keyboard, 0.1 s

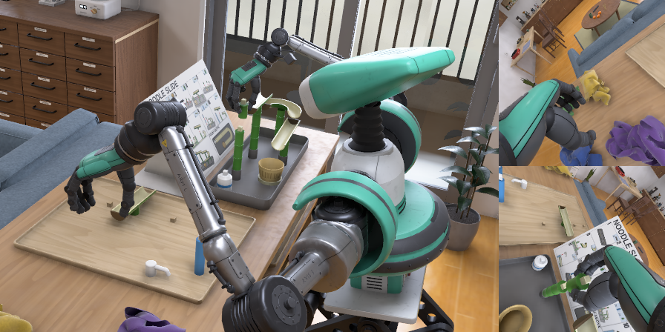R 44 736 1727, 0 100 1, -90 0 -43, 19, tips 15 27 124, 24 62 126, 6 61 125, -10 43 56, -22 42 51. L -193 605 949, 0 100 1, 95 0 -32, 50, tips 15 -14 124, 21 -79 126, 4 -80 125, -12 -80 122, -27 -82 109. Base. Camera 975, 4 47 88, 100 -9 0

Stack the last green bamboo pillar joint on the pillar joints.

R> a1 f6 s1 x15
